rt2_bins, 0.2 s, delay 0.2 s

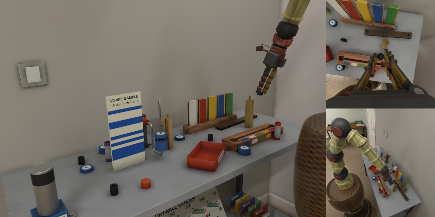R 469 -220 206, 36 1 -93, 6 -100 1, 23. Camera -116 905 442, 72 -64 -25, -67 -74 -4

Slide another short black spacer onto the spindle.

0 136 166 136 129 112 132 221
